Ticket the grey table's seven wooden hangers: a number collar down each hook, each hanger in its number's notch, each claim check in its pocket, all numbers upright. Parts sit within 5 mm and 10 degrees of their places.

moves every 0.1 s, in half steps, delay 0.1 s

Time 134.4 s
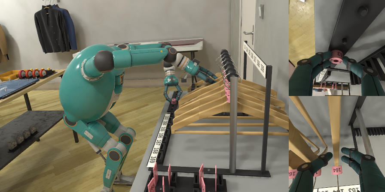C519 R572588533581557488517496598021t500481645i512519646m488518647e454550514 L533637611502584445600500504024t500521645i512480646m488479646e534577717

hold
R498496501
R486482503
R474466512 L500496500
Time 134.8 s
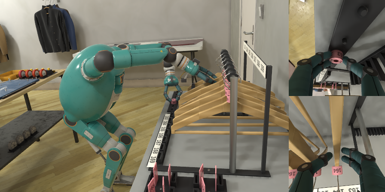C519 R571586533581557488517496598021t500481645i512519646m488518647e453549514 L533637611502584445600500504024t500521645i512480646m488479646e534577717

R473460531 L500476500
R480466556 L501452504t500484494i500513496m500513496
R498490582e527484516 L505434519500498504500e495458521
R516514596500498500500e550488526 L508430540500494513500
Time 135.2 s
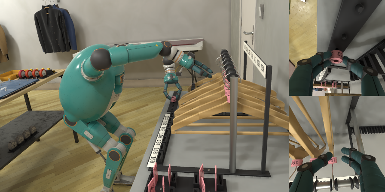C519 R567580545581557488517496598021t500481645i512519646m488518647e454546515 L533628613501584445600501505024t500521645i512480646m488479646e534571719

R523524602 L517442568501490521500
R523524602503500501500 L523462592502488527500
R524524604 L525472604500488530500
R523522602e567498548 L525472604500488530500
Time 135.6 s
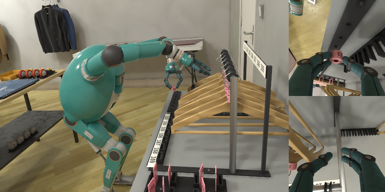C519 R572586567581558489516495599021t500481645i512519646m488518647e468546523 L538618631491583445597520513024t500521645i512480646m488479646e527567736

R522524601500498500500e568498556 L525472602501486532500
R524522600e565502559 L524470600502486533500
R525524602e564508564 L524468600502486533500
R523524602e562510571 L525464595502486533500
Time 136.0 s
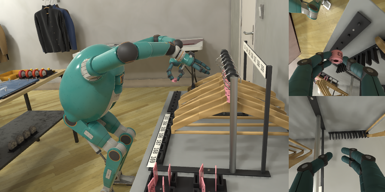C519 R576590587581558490516495599021t500481645i512519646m488518647e483547537 L542612651478580444589539522024t500521645i512480646m488479646e517564750

R523522602e557510575 L522462588502486535500
R522524601e553512579 L518462579501484536500
R522524601502498499500e548514583 L517458568501484536500
R522524601 L514458561502486535500
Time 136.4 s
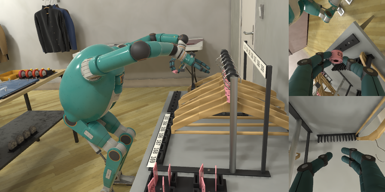C519 R582596612581558491515495599021t500481645i512519646m488518647e495549554 L547602672463572441570563533024t500521645i512480646m488479646e512561756

R522522601 L513456553502486533500
R522522601 L511454547502484533500
R523524602e526524599 L508452540502484535500
R522526601e518524600 L508452533502486535500
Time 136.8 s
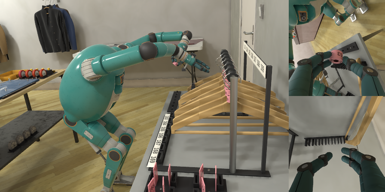C519 R587601635581558491515494599021t500481645i512519646m488518647e503555575 L549591683453561436546579541024t500521645i512480646m488479646e511560756

R527532584500498500500e512530589 L507452530502486533500
R533542560e507536576 L504452528502484533500
R534548530 L504450528501484536500
R534550505 L506452528501486536500
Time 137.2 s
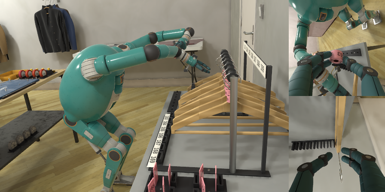C519 R593610649581559491515494599021t500481645i512519646m488519647e504562592 L550580689446548431519587545024t500521645i512480646m488479646e512560756

R530544493 L505456524500488530500
R523534494 L502464518501490525500
R512520498 L502480512501494515500
L501494504
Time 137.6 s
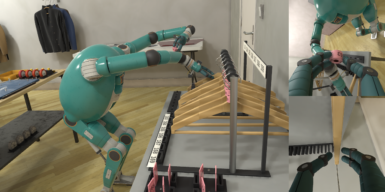C519 R598618648581558492515494599021t500481645i512519646m488519647e505569595 L550573693444538427500589546024t500521645i512480646m488479646e512559755

hold
L499500498500500500500
hold
hold
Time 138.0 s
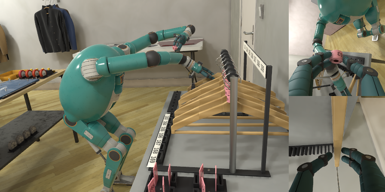C519 R598618648581558492515494599021t500481645i512519646m488519647e505569595 L550572693444538427499588547024t500521645i512480646m488479646e512559755

R500500500498504501500t500505500i500496500m500495500 L500496500498498507500
R498498501494510502500 L501488497497498516500
R499498503492510503500m500495500 L500484496495498521500
R501500502494508502500t500505500i500496500m500495500 L500482496494498524500
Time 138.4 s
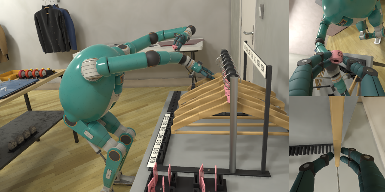C519 R598618648579559485520498598012t500485645i512515646m488514647e504569599 L550570692441529425488589544024t500521645i512480646m488479646e513560755

R500500500t500505500i500496500m500495500 L500480496494496525500
Rt500499500i500496500m500499500 L500478496495496527500
Rt500501499i500500501m500498499 L500480496495498527500
R500498500t500512495i500493497m500491496 L502480495495498527500
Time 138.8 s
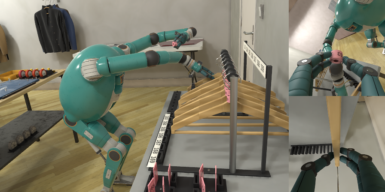C519 R598618648579559484521499598010t500486646i512513647m488512647e504569601 L551565691438514422469586540024t500521645i512480646m488479646e514562754

R498488501t500523489i500486493m500484493 L502480493495496527500
R494470502t500528484i500479490m500478490 L499480492494496525500
R488446502501498497500i500480490m500478489 L498480490494498525500
R484426502503496497500t500526485 L501482487495498527500
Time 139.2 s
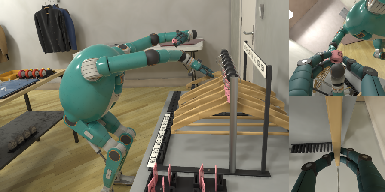C519 R596609648580558485520498598006t500489645i512512646m488512647e504565599 L551560689439498421451579536024t500521645i512480646m488479646e514563754

R478408498503496497500m500477489e496438467 L500482483495496527500e497498503
R471400496501496497500e491430465 L499482479494496525500e497494503
R452402492501496497500e487428454 L500482477494496525500
R436412483501496497500 L500484472495496527500
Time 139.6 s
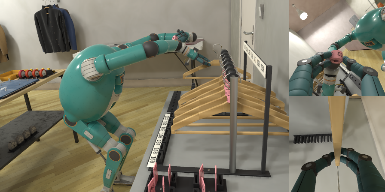C519 R589591647581557488517496598006t500489645i512512646m488512647e502551590 L551556685442485420437571532024t500521645i512480646m488479646e513563754

R427420476500496496500 L501484468495496527500
R423424475499496496500 L501484463495496527500
R422426473499494496500 L502486459495498527500
R419428472499492496500 L502488452495498527500
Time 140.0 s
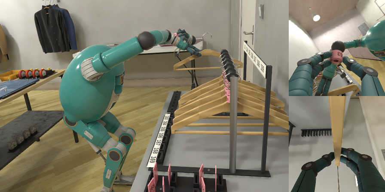C519 R573574642584554491513496599006t500489645i512512646m488512647e497538576 L551552677449470419423557528024t500521645i512480646m488479646e513563755

R416434469499488498500e462450433 L501488446497496527500
R415440465500482500500e454454423 L500488442497496527500
R417454465501474502500e454474410 L501490440496496525500
R423470465499466503500e453494402 L502490437497498527500
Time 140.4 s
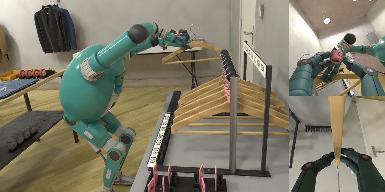C519 R552560634584553506495497600006t500489645i512512646m488512647e488530559 L552549663459457419411539524024t500521645i512480646m488479646e515565753

R438488465500462504500e455510406 L502488437495498527500
R448500470500462506500e455518412 L502490437495496527500
R457504475500464504500 L506490440496496525500
R465504479500468504500 L505492445496496523500
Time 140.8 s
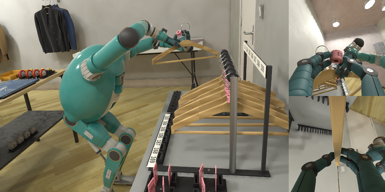C519 R542559628579556526471497596006t500489645i512512646m488512647e478533540 L553547651469448420405523521024t500521645i512480646m488479646e518567749

R472504483500476504500 L507496450495496521500
R481502488499482503500 L511500455494496519500
R490502495 L513500461495496515500
L511500466494496513500
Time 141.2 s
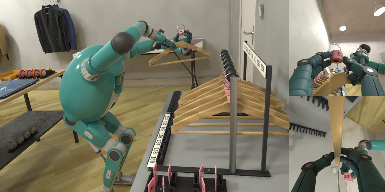C519 R537560626573558536458497591006t500489645i512512646m488512647e473535533 L556546640480441422402510518024t500521645i512480646m488479646e522570745

L509500473496496512500
R500498500502500499500 L507500478497498510500
R500498500
L501500497
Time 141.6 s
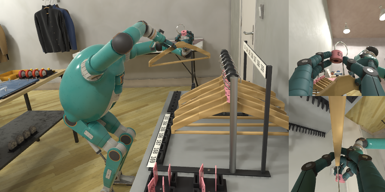C519 R537560626573557536458496591006t500489645i512512646m488512647e473536533 L557546636485438423401504516024t500521645i512480646m488479646e524572742

hold
hold
R500500500 L501496497501498504500
L504490494499496509500
Rt500525486i500480490 L502486493493496509500
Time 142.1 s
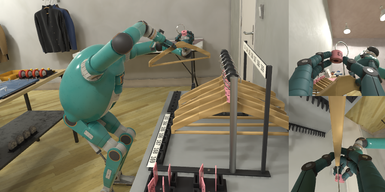C519 R537560626574557536458496591006t500489645i512512646m488512647e473536533 L558545636488438423401501515024t500521645i512480646m488479646e524572742

L498484494488496507500
L498478494481496501500
L500472494479496491500
L502472495491500469500
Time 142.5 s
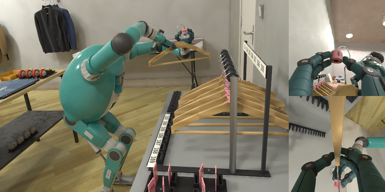C519 R537560626574557536458496591006t500489645i512512646m488512647e473536533 L558541635490430430401502512024t500521645i512480646m488479646e526576739

L503474497503502450500e517468466
L502480499513504442500
L502482499517504442500
L502484499518504444500
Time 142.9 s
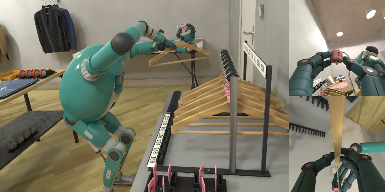C519 R537560626574557536458496591006t500489645i512512646m488512647e473535533 L558536634464441428408537515024t500521645i512480646m488479646e530568731

L499482498520504444500
L497482497522502443500
L495482498522500445500
L493484498522500445500
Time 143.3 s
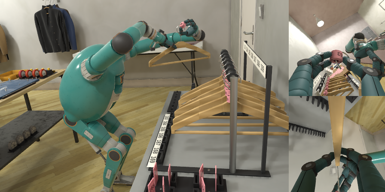C519 R537560626574557536458496591006t500489645i512512646m488512647e473536533 L557533633442477422435571527024t500521645i512480646m488479646e531557723

L490484497524500444500
L490486495524500444500
L489486493522502445500
L487488494522502445500
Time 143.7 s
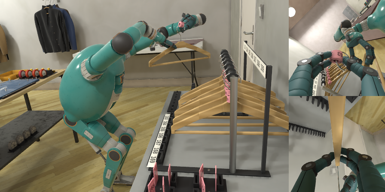C519 R537560626574557536458496591006t500489645i512512646m488512647e473536533 L555531633440512421465585540024t500521645i512480646m488479646e530544716

L485490495522500445500
L485492495522500445500
L485494493522502443500e470442494
L485496493519502442500e470444500
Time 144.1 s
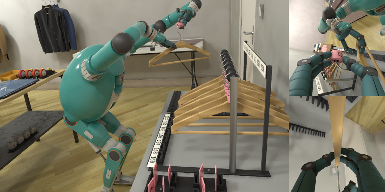C519 R537560626574557536458496591006t500489645i512512646m488512647e473536533 L552530631452548427501584555024t500521645i512480646m488479646e525532713

L483498495515504443500e472456510
L485500495515506443500
L485502495517506442500e481476511
L485504495518506444500e491490510
